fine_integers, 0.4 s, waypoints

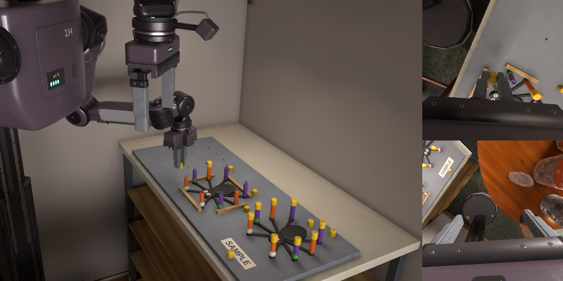R 454 -234 497, 0 0 -100, 0 -100 0, 110. L 322 333 105, -1 1 -100, 42 91 1, 16. Base. Camera 694 -865 745, -20 89 -40, 97 24 4
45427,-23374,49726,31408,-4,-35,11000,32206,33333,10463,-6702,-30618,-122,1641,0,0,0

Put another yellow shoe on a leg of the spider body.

45389,-23330,49757,31412,-7,-17,11000,35494,30845,10463,-6687,-30706,-8,0,11,-16,-1
